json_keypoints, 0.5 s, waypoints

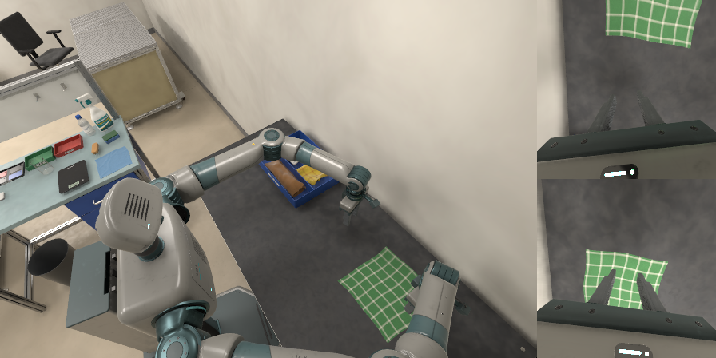R 733 -298 102, 0 0 -100, -98 -19 0, 49. L 710 74 121, -1 0 -100, -89 -45 0, 48. Base. Camera 308 -421 1150, 12 63 -77, 93 -35 -13
{"right": {"points": [733.6, -297.6, 221.9, 767.5, -291.0, 101.8, 699.4, -304.1, 101.9]}, "left": {"points": [710.7, 74.0, 241.5, 679.6, 58.6, 121.6, 740.5, 89.6, 121.3]}, "base": [0.0, 0.0, 0.000]}

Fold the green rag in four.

{"right": {"points": [733.6, -298.0, 190.1, 767.7, -291.6, 70.1, 699.5, -304.7, 70.1]}, "left": {"points": [698.3, -101.4, 191.9, 664.8, -108.2, 71.9, 731.8, -94.7, 71.9]}}
